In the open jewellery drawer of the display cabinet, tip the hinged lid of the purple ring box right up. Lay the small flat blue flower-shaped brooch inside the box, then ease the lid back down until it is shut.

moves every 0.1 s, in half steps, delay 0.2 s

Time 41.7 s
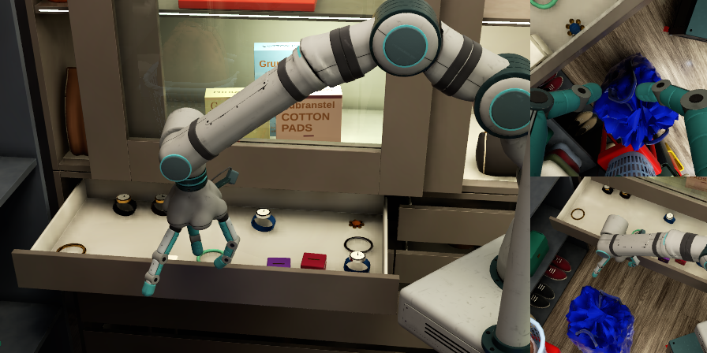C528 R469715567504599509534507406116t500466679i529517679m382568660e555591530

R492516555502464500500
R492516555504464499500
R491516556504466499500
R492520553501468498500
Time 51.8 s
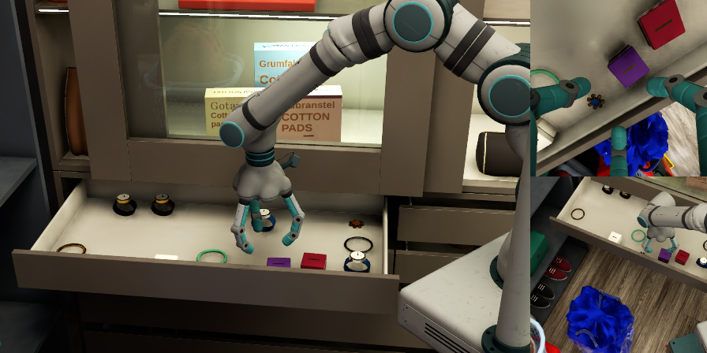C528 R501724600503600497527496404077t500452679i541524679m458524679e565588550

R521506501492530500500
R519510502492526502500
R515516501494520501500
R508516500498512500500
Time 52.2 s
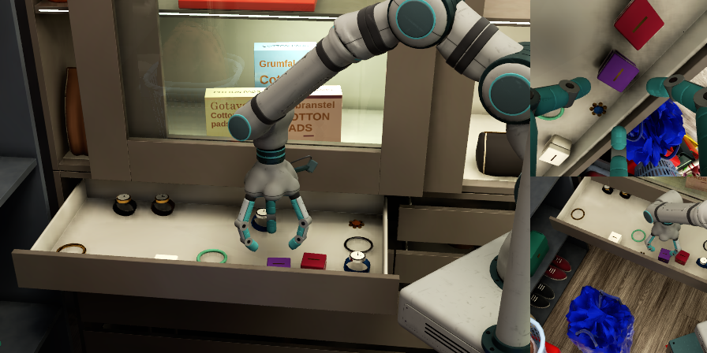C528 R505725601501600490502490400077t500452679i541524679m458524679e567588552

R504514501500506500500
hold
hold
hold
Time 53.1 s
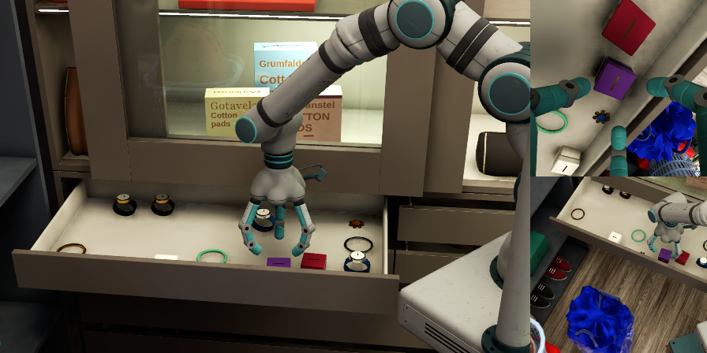C528 R507729601499599488491488401077t500452679i541524679m458524679e567589554

R500536498
R500536498
R498532500
R500528500
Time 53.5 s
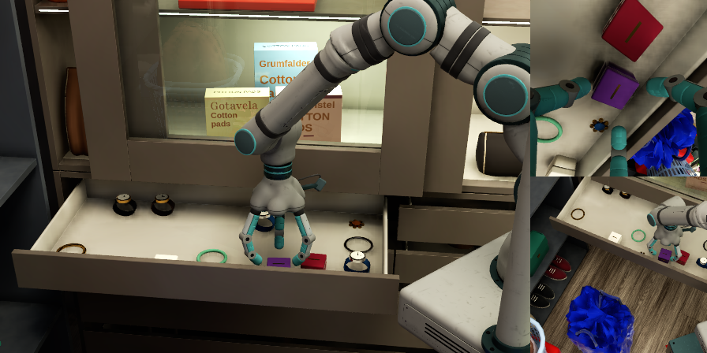C528 R507736600499599488494488401077t500452679i541524679m458524679e564593555

R500518500
R500512500
hold
hold
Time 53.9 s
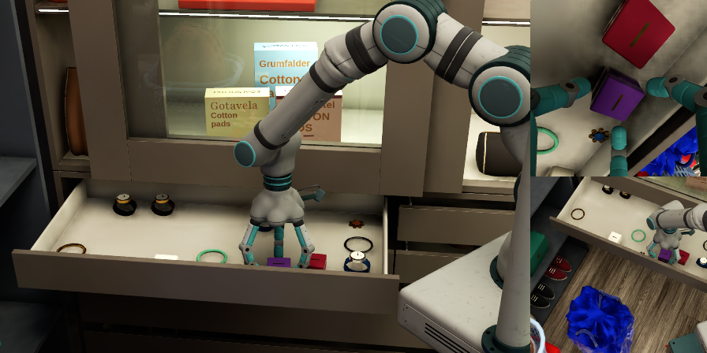C528 R507742600499599488494488401077t500452679i541524679m458524679e562596557

hold
hold
Rt500506500i495497500m506496500
Rt500512500i490494500m511493500
Rt500512500i490494500m511493500
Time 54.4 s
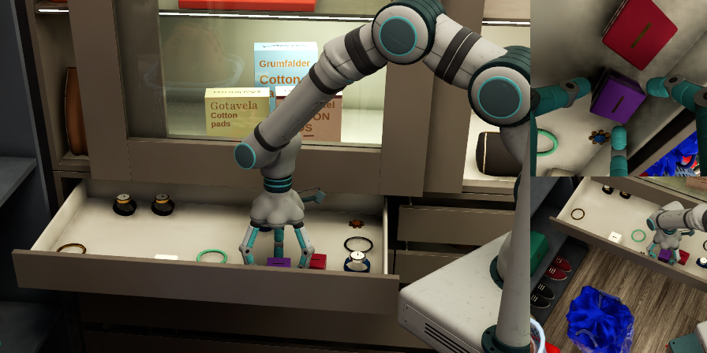C528 R507743600499599488494488401076t500452679i541524679m458524679e561596557

Rt500503499i496498499m505497498
Rt500511495i485491493m516491492
Rt500522490i471483485m529484484
Rt500529486i464480478m536480478
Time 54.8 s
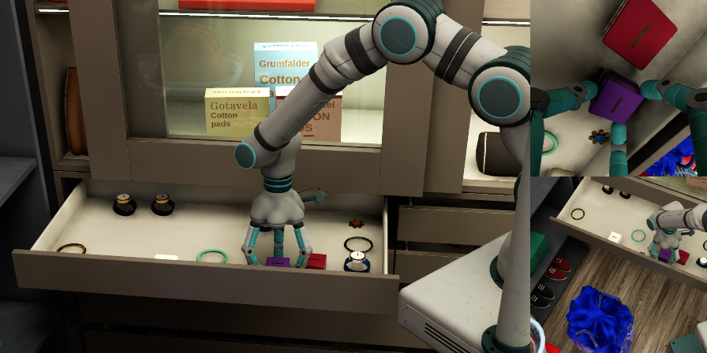C528 R507743600499599488494488401058t500461679i535520679m466519679e562596557

Ri465481479m535481479
Rt500527487
hold
Rt500526488
R500498500
R500490500
R500480500
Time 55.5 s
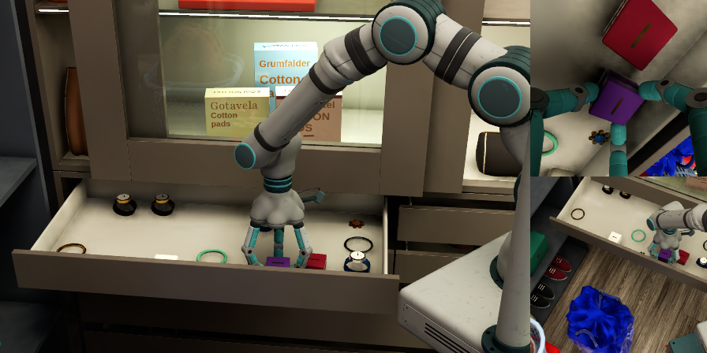C528 R507743600499599488494488401054t500464677i533518678m468518678e561596557

R496466501
R490454502498500499500
R472452504496502499500
R455460509494504501500
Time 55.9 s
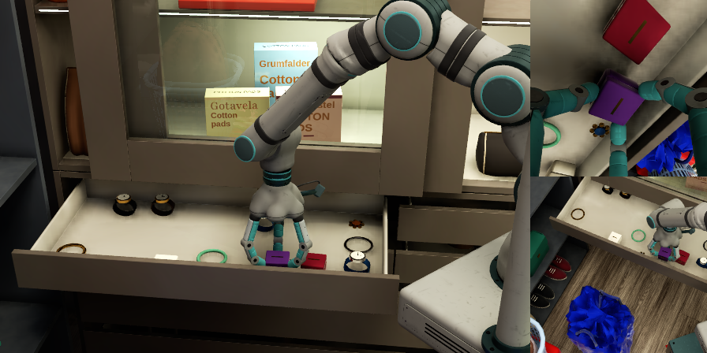C528 R506737601499599488494488401054t500464677i533518678m468518678e563594556

R437470511494506501500
R425478512492506500500
R427486505492506500500
R439490496494506501500
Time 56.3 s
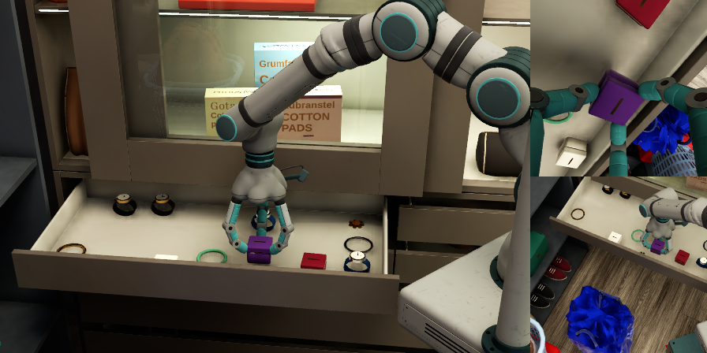C528 R495729602498599484490484402054t500464677i533518678m468518678e561595556

R458494485496504501500
R475496479
R489498480499500502500
R496500484
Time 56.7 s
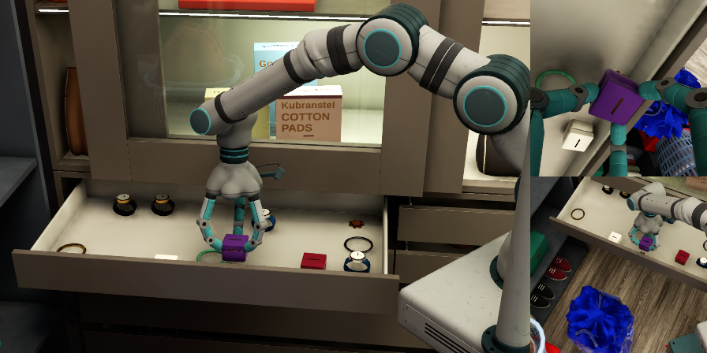C528 R483727600498598480487480403054t500464677i533518678m468518678e555602557

R499500486
R498500484
R497498486i464482479m535482480
R497498488
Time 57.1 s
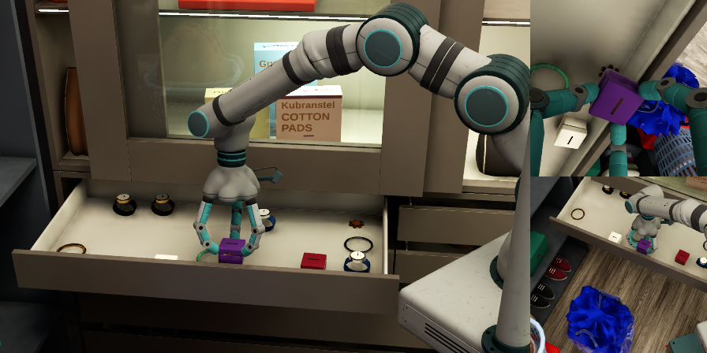C528 R482727597497598479487479403054t500464677i533518678m468518678e555601556

R499496488
R500492490
hold
hold
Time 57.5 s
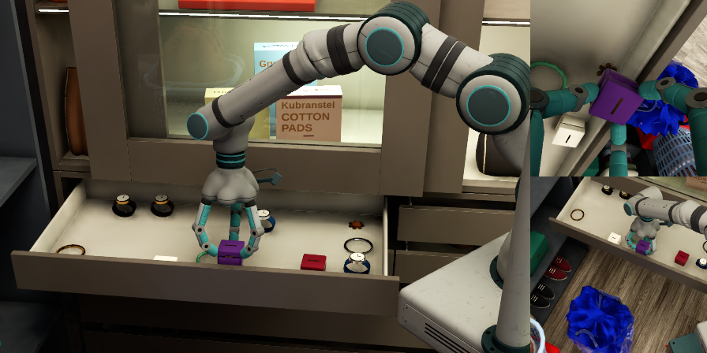C528 R482727594497598480487480403054t500464677i533518678m468518678e555600554

hold
hold
R500498508498500500500
R502498518496500501500
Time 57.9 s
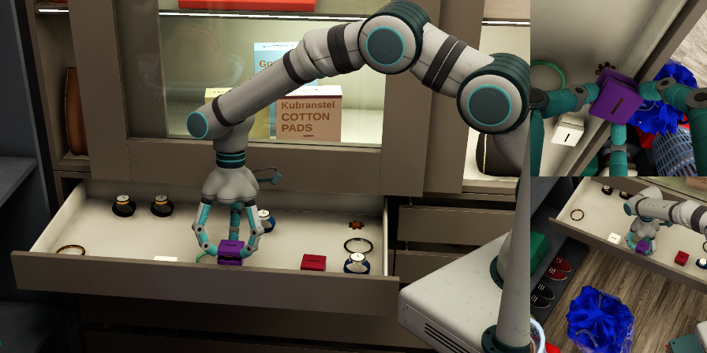C528 R482726594497598479487479403054t500464677i533519678m468518678e555599554

R505498530494500499500
R505498538492500500500
R507498546492500502500
R508502550492500502500
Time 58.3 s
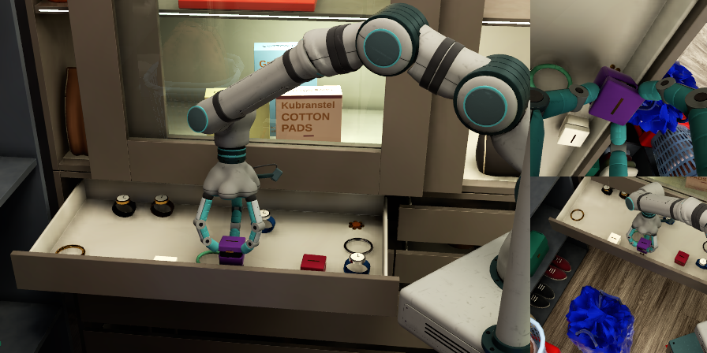C528 R483726599497597476487476404054t500464677i533519678m468518678e555601557

R506512542492500502500
R505524530494500501500
R503538520
R500546510498500500500
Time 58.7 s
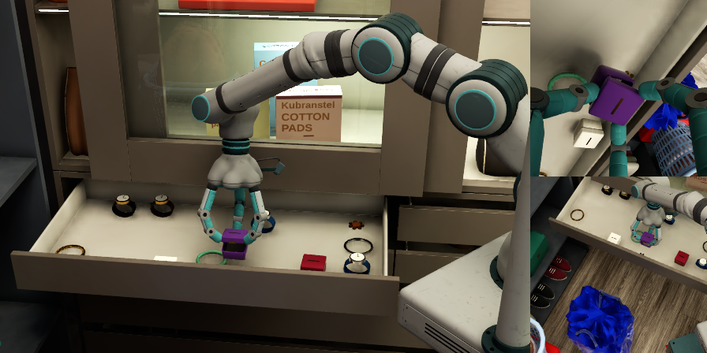C528 R484728608496595470487470405054t500464677i533519678m468518678e554607564

R500546502
R500538500
R500530500
R500522500
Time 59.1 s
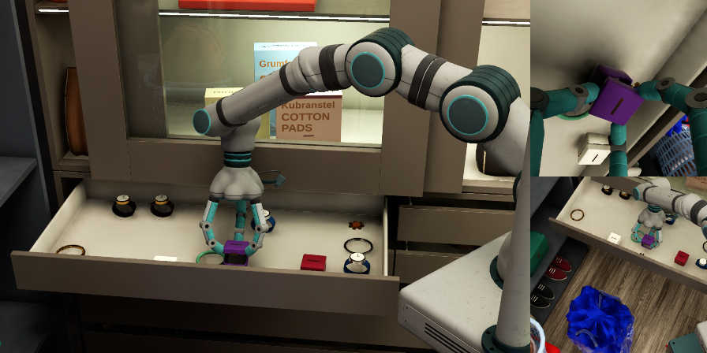C528 R484737610496595469488469406054t500464677i533519678m468518678e552615567

R500512500
R502508500
hold
hold
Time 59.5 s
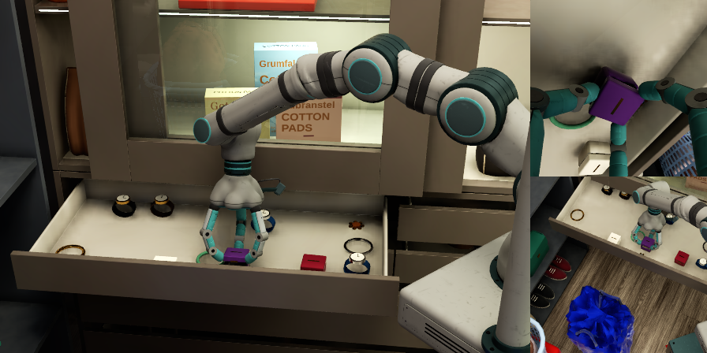C528 R484742610496595469488469406054t500464677i533519678m468518678e551618568

R500500498
hold
hold
hold
Rt500482500i510506500m490506500
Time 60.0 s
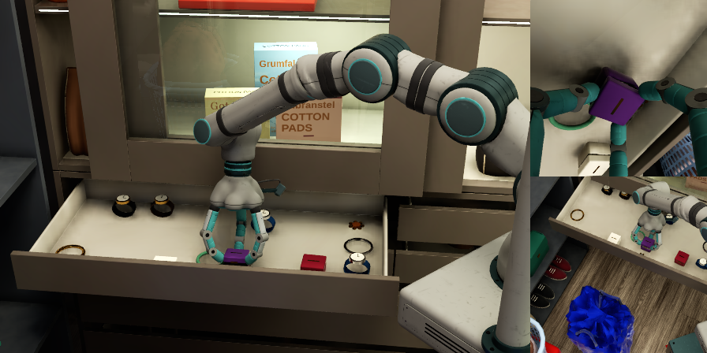C528 R484742610496595469488469406054t500464677i533519678m468518678e551618568

Rt500483500i509505499m492505498
Rt500483500
Rt500492501i511507500m489507500
Rt500499501i505503501m493504502
Ri502501501m497502502
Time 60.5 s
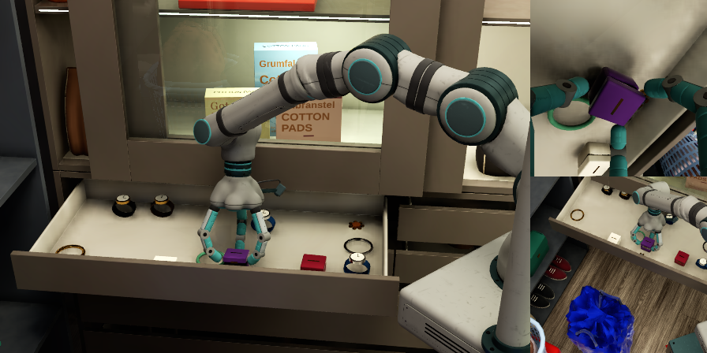C528 R484742610496595469488469406075t500448677i540523677m461522676e551618568

Rt500502501i499499502
Ri498499501m501499501
hold
hold
hold
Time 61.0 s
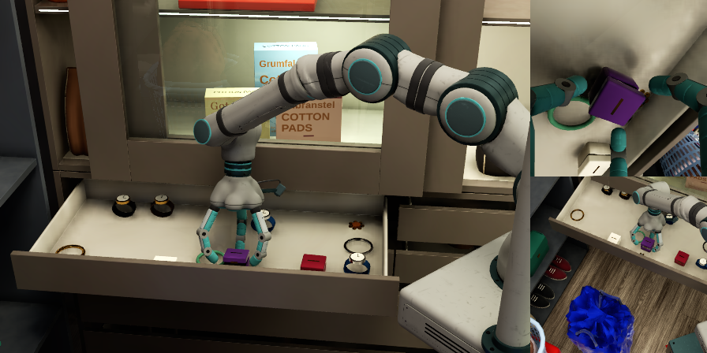C528 R484742610496595469488469406083t500447679i544525679m456525679e551618568

R500502500504500499500
R500506498508500498500
R499508496512500499500
R501510496516500498500
R499510496518500498500
R501512494518500496500
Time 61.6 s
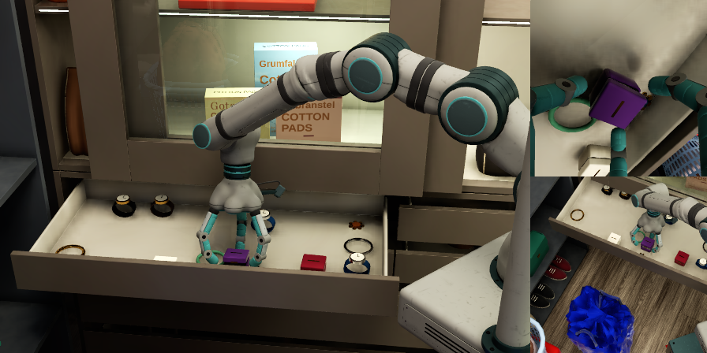C528 R484743609496597474487474404083t500447679i544525679m456525679e551616566

R499508496514500499500
R500506498508500500500
R500502500504500499500
R500502498
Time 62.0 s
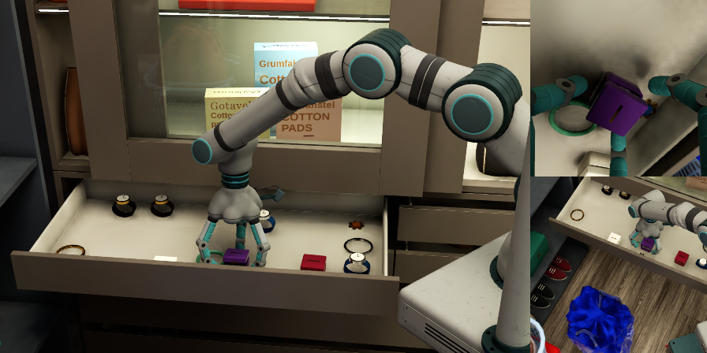C528 R484746609498599486487486402083t500447679i544525679m456525679e550613562

hold
hold
Rt500506500i495497500m505498500
Rt500512500i490494500m510495500
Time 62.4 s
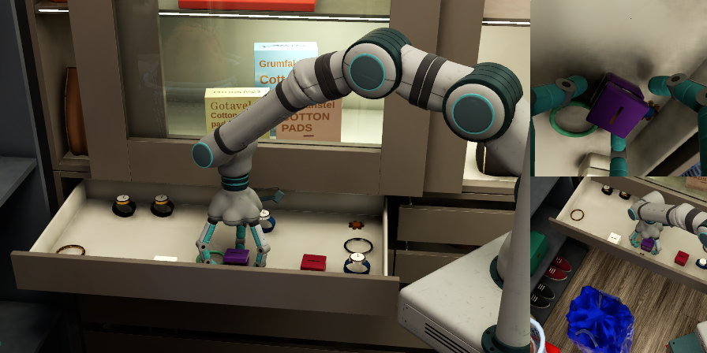C528 R484746609498599488487487402083t500447679i544525679m456525679e550613561

Rt500512500i490494500m510494500
Rt500512500i490494500m510494500
Rt500503499i496498499m505497499
Rt500511495i484491493m516492493
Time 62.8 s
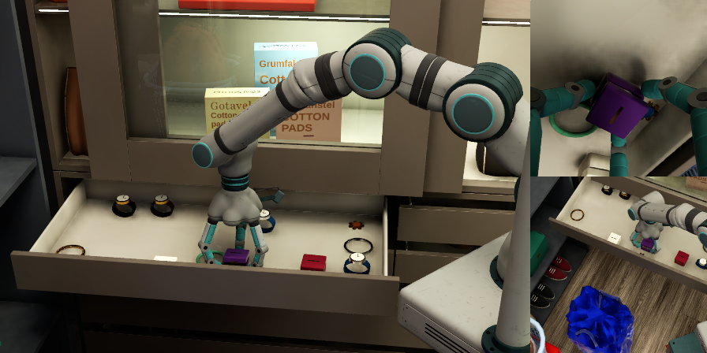C528 R484746609498599488487487402061t500460679i535520679m465520679e550613561

Rt500521490i471484484m529484484
R498500499t500527487i464480478m535481478
R497500497i465481479
R497502495m534482480
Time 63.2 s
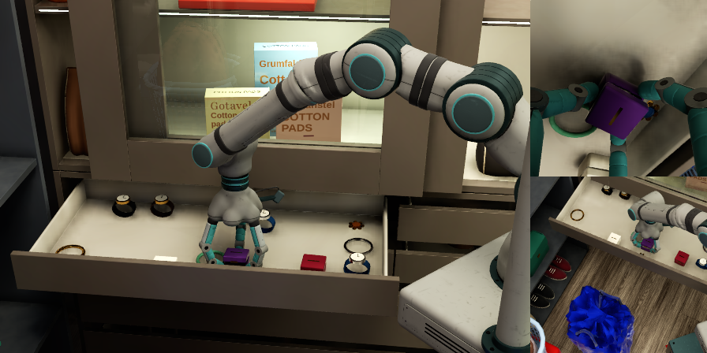C528 R484746609498599488487487402054t500463677i533518678m467518678e550613561

R497504495i465482479
R497504497
R499504496
R500504490
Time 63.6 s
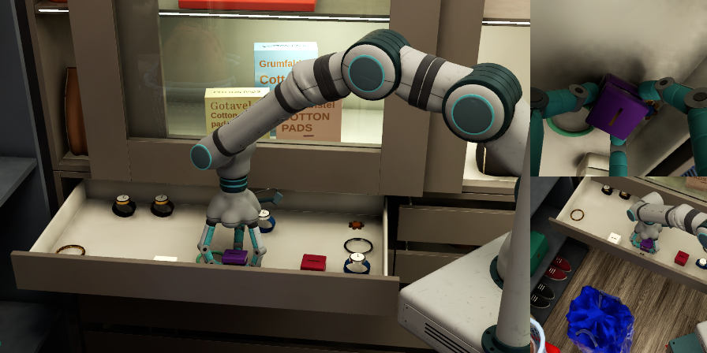C528 R483747608498599488487488402053t500464677i532517677m468518677e550613561

R499504486
R500504484
R501504485
hold
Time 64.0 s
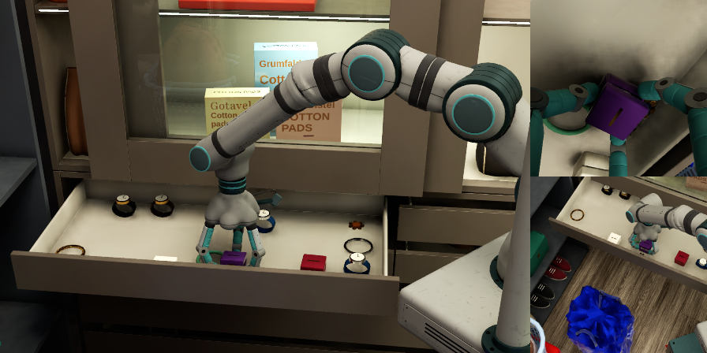C528 R483747606498599488487488402053t500464677i532517677m468518677e550613560

R501504496
hold
hold
hold
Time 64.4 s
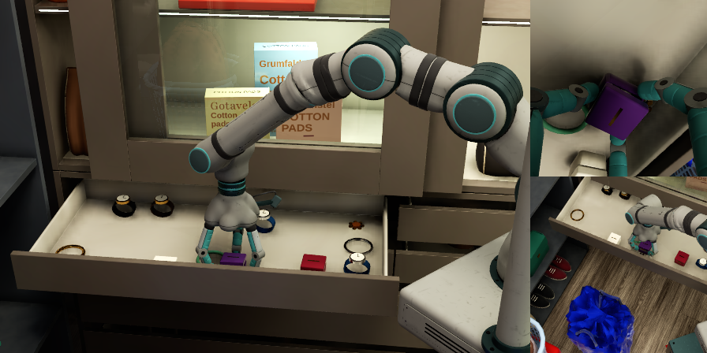C528 R482747605498599488487488402053t500464677i532517677m468517677e550613559

R501504496
R501504494
hold
Ri465483480m534484481
hold
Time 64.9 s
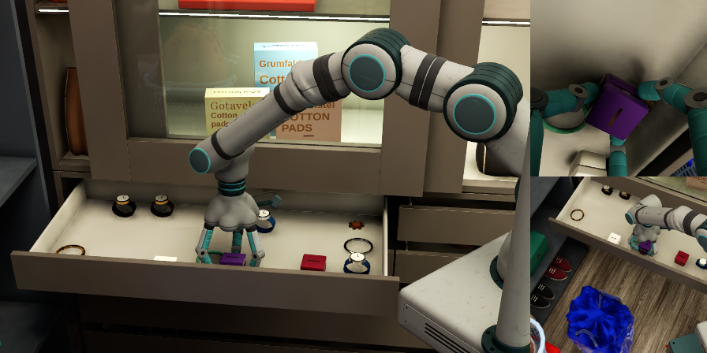C528 R482747604498599488487488402053t500463677i532517677m467517677e550612559

hold
R503504493
R502504491
hold
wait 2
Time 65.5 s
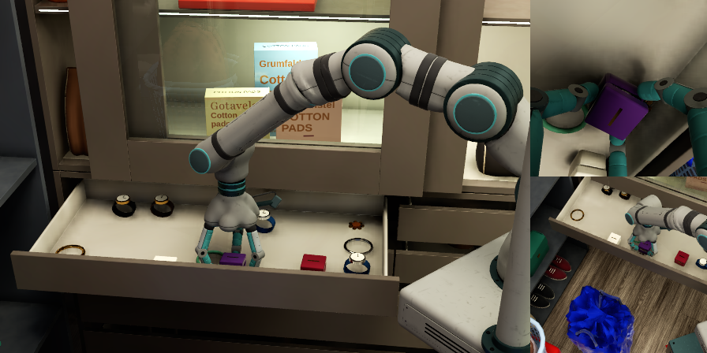C528 R482747604498599488487488402053t500463677i532517677m467517677e550612559

R503502493494500501500
R501500494492500500500
R501498496490500500500i465484480m535485481
R501496496488500501500
R501498496488500501500
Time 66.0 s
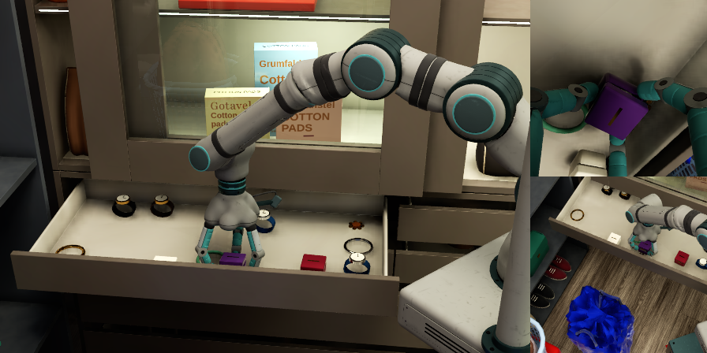C528 R482746604498599486487485402054t500463677i532517677m467517677e550613559

R503498495486500501500
R503496495486500501500
R502494491490500500500
R498490492496500501500
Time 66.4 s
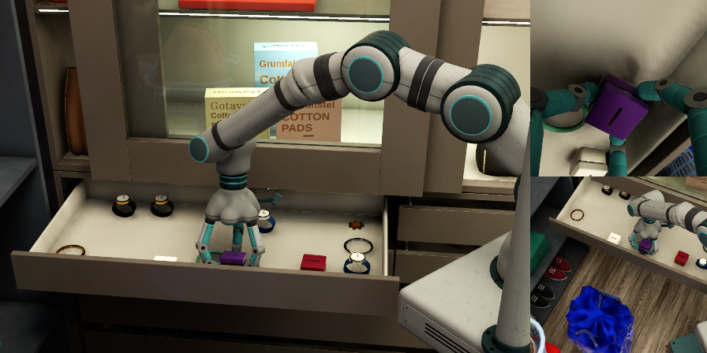C528 R482745604497597477487477404053t500464677i532518677m467518677e550615562

R496484491500500502500
R499486488502500500500
R501490494502500500500
R500496498
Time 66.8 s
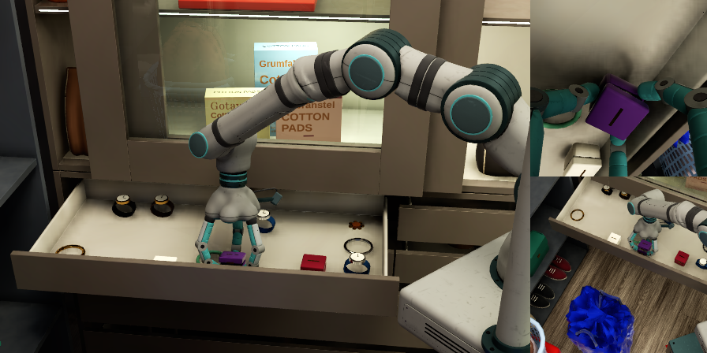C528 R482743602496597475487475404053t500464677i532518677m467518677e550614562

Rt500524489i465483479m536484480
hold
R500498500
R499494496502500500500
